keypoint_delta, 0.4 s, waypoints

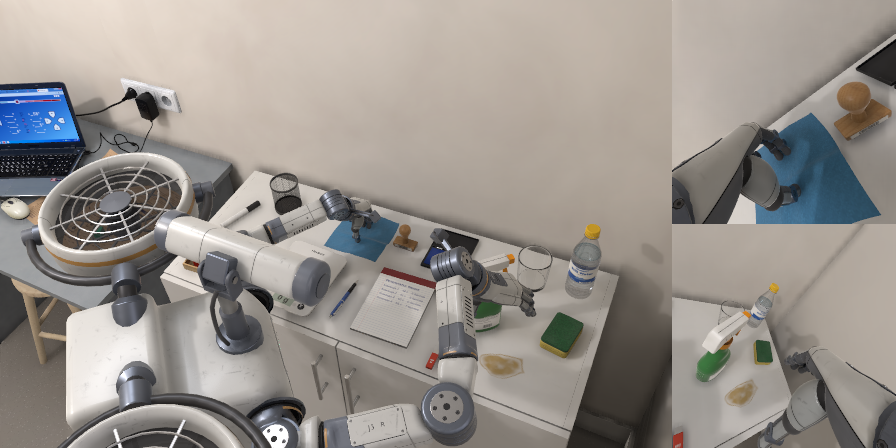R 214 1070 806, 0 100 0, 96 0 29, 96, tips 15 -12 123, 21 106 124, 4 106 125, -13 107 122, -28 104 102. L -54 1287 1272, 0 100 3, -43 3 -90, 42, tips 15 -16 125, 24 -73 125, 6 -73 125, -10 -40 66, -22 -40 59. Camera 1303, -7 70 71, 100 10 0

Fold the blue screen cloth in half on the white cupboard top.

R500500500 L502499502500500506499499496t501497500i500500500m500500500r500500500l500500499
